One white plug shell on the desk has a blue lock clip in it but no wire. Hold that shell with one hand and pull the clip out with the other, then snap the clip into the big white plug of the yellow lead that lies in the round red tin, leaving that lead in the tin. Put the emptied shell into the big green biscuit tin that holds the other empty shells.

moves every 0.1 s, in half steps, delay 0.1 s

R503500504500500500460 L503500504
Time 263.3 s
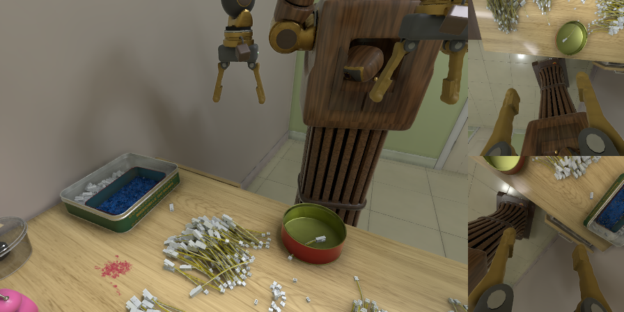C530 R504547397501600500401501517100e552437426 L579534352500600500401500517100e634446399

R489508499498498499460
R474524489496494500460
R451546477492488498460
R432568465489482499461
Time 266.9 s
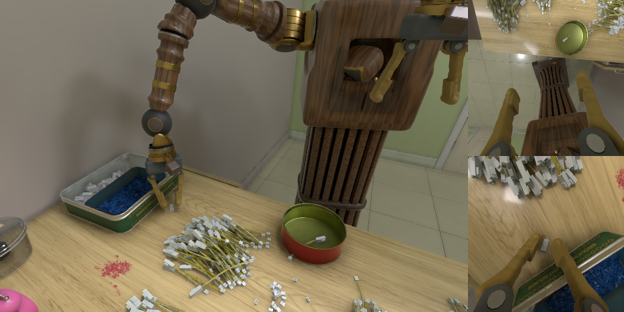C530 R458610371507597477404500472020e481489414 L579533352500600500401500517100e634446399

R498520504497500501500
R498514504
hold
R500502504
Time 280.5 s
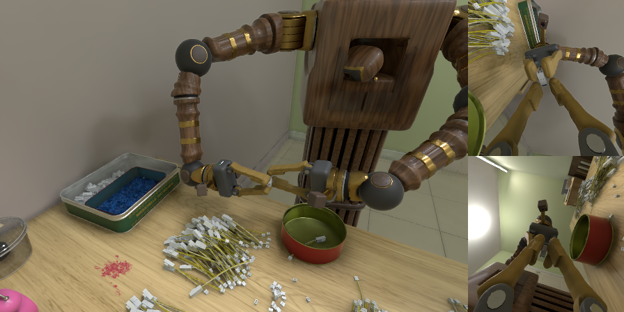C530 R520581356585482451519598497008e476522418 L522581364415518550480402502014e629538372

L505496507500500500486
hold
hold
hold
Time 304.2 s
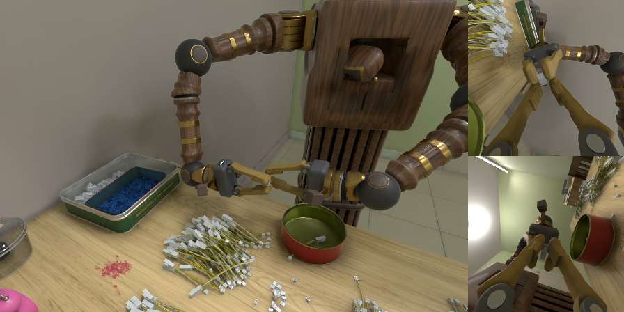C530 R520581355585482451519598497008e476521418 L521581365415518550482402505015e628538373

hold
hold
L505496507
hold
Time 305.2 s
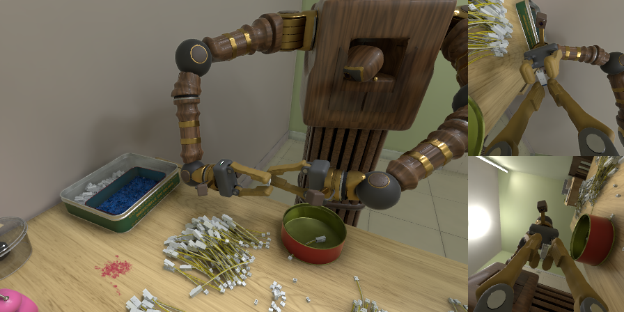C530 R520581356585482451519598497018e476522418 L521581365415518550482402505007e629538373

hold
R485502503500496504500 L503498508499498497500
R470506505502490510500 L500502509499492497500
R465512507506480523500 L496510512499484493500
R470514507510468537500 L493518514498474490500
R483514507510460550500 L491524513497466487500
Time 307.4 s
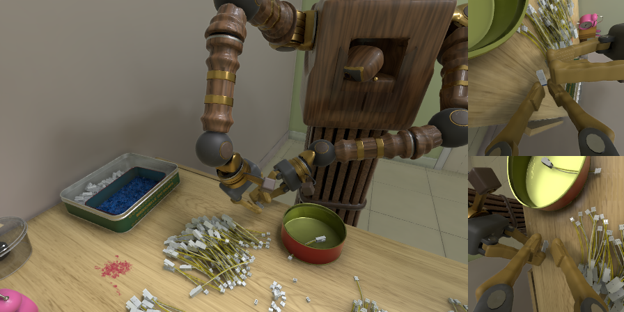C530 R518603363546585524432551448018e505492393 L512607371418549470459414471007e630559385

hold
hold
R500500504500500500500
L502500505
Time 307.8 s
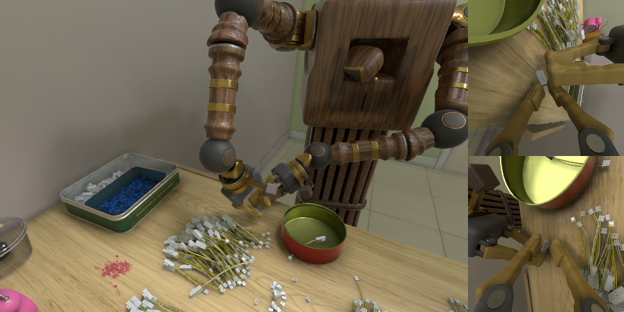C530 R518606363545586524432551447018e505493392 L512609371419550469459414470007e629559386

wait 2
R502500505
R504504506
R504510509
R503514511501498498500
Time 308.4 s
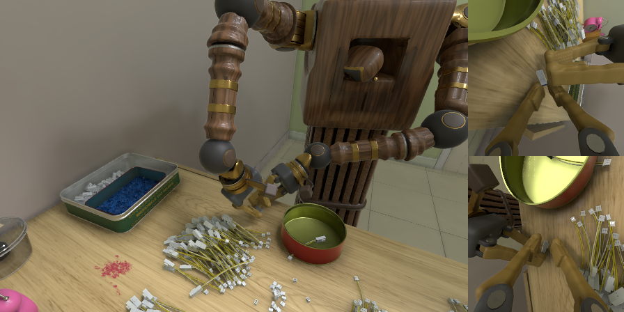C530 R518606363546586524432551447018e505494392 L512609371419550469459414470007e629559386

R503516511
R502514510
R500512509
R501508507502500501500
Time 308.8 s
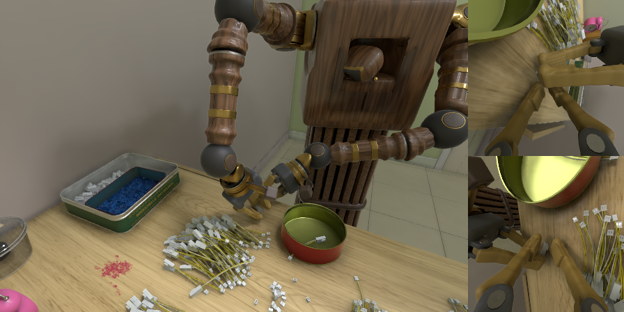C530 R518609364546585525433552447018e505496392 L512609371419550469459414470007e629559386

hold
hold
R500500504500500500500
hold
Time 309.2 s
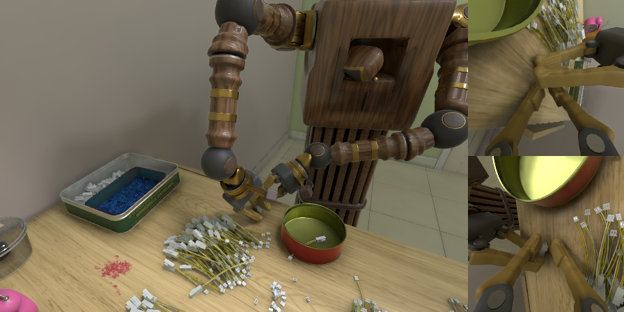C530 R518610365546585526433552447018e505497391 L512609371419550469459414470007e629559386

hold
hold
R502498505500500500482
hold
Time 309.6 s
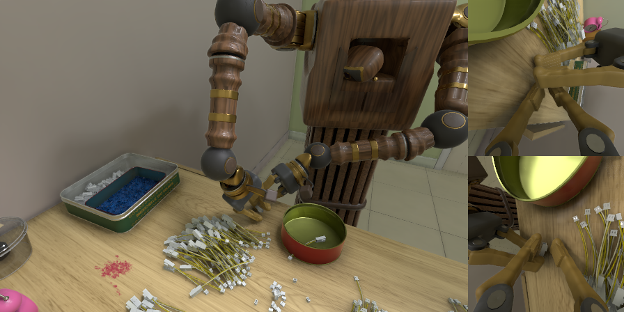C530 R518610365546585526433552447017e505497391 L512609371419550469459414470007e629559386

hold
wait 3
R500500504 L501502503
R500502504 L501506503
R500504504 L501508503
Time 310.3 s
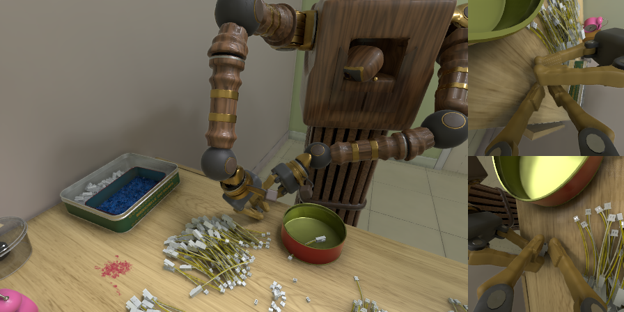C530 R518610365546585526433552447008e505497391 L512609371419550469459414470007e629560386

R500504504 L501510503
L503512504
L503514504
hold
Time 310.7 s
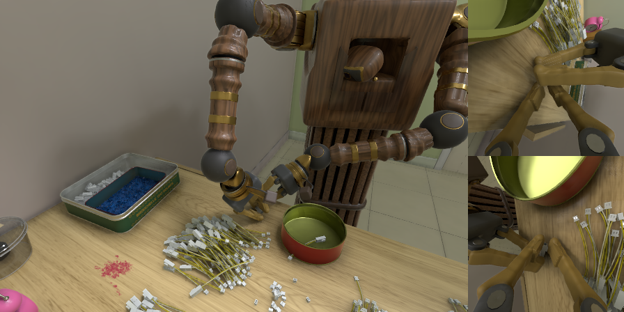C530 R518611365546585526433552447008e505498391 L512610371419549469459414470006e629560387

hold
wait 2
L503522504
L503528504
R501498503 L503532504
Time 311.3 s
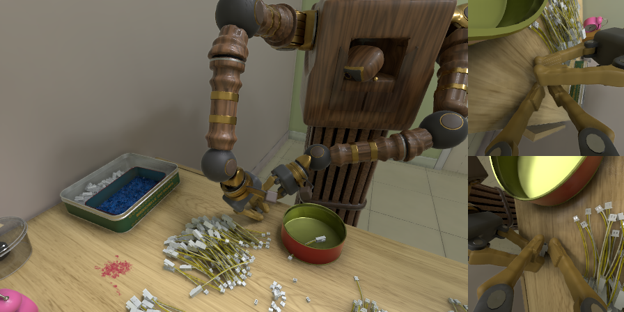C530 R518611365546585526433552447008e505498391 L512610371419549468460413471006e629561387

L503536504
L503538504
R502498501 L501540503
R503498499
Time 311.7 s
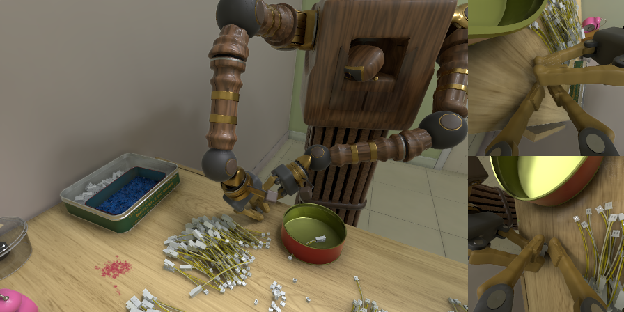C530 R518611365546585526433552447008e505498391 L512610371418548468460413472006e629561388

R504498497
hold
hold
hold
R505498496
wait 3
R505498494
hold
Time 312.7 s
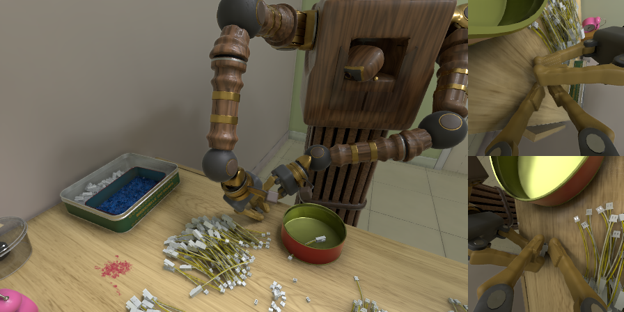C530 R519611365545585526433552447008e505498391 L512610371418548468460413472006e629561388

hold
hold
hold
hold
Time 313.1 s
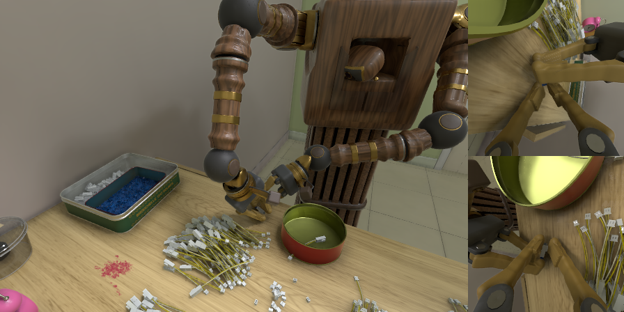C530 R520611364546585526433552447008e506498391 L512610372418548468460413472006e629561388

hold
R496502500
R494504499
hold
hold
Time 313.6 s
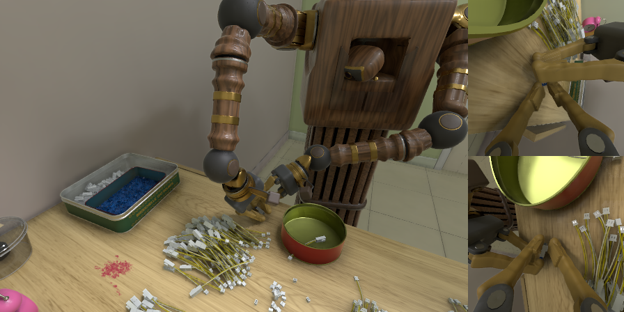C530 R519611364546585526433552447008e505499391 L512610372418548468460413472006e629561388

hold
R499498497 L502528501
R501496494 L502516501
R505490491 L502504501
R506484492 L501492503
